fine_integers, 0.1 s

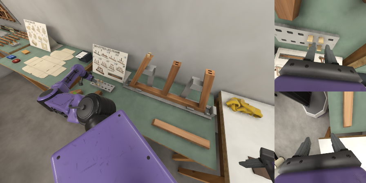R 390 -244 282, -26 5 -97, 86 47 -20, 68. L 135 802 78, 30 17 -94, -46 89 1, 32. Base. Head 52 54. Camera 95 58 744, 36 46 -81, 79 -62 0
38967,-24435,28200,-14918,-24765,1323,6753,13520,80178,7752,-6674,27155,1293,3171,0,0,0,9076,9417

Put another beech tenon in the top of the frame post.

38981,-24450,28193,-14915,-24763,1321,6753,13524,80188,7033,-6674,27154,1297,3171,0,2,3,9072,9416
